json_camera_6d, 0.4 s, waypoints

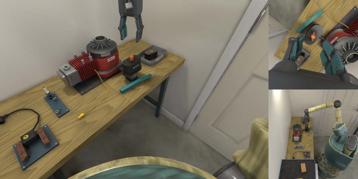R -13 -238 578, 0 69 72, -94 -24 23, 57. Base. Camera 501, 0 -69 -72
{"arm": {"position": [-0.013, -0.238, 0.578], "rotation": [-0.334, 0.682, -0.651, -0.943, -0.241, 0.231], "gripper": 0.057}, "base": [0.000, 0.000, 0.000]}

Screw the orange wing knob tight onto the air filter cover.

{"done": true}
